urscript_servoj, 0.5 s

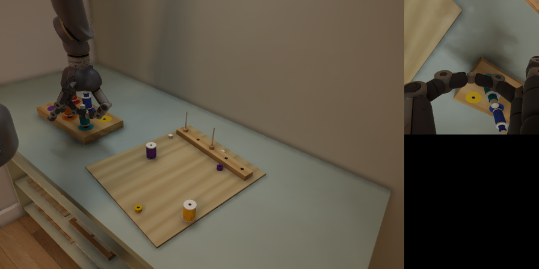R joints -11 42 12 117 -28 27 -80, 498 169 124, 0 0 -100, -37 93 0, 10, tips 0 -19 157, 30 105 172, 0 14 159, -30 105 172. Torso joints 897. Base. Camera -55 -521 606, 76 37 -53, 49 -87 8
servoj([-0.1876, 0.7271, 0.2096, 2.0390, -0.4833, 0.4732, -1.3933])
rq_move(238)
set_thumb([0.000, -0.019, 0.157])
set_index([0.030, 0.105, 0.172])
set_middle([0.000, 0.014, 0.159])
set_ring([-0.030, 0.105, 0.172])
set_torso([0.897])
set_base([0.000, 0.000, 0.0000])

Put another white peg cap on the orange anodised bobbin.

servoj([-0.3391, 0.7698, 0.2440, 1.7860, -0.4724, 0.7167, -1.3873])
rq_move(255)
set_thumb([0.000, -0.011, 0.153])
set_index([0.030, 0.108, 0.170])
set_middle([0.000, 0.001, 0.152])
set_ring([-0.030, 0.108, 0.171])
set_base([0.000, 0.000, -0.0002])
